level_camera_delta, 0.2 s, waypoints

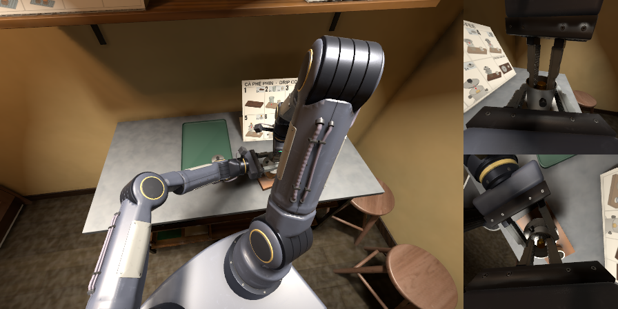R 176 619 457, 0 100 -1, 13 1 99, 24. L 174 639 457, 96 7 26, 26 -1 -97, 55. Base. Camera 765, 0 80 61, 100 0 0

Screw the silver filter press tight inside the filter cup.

R500500499500444501500 L500500500500500500494
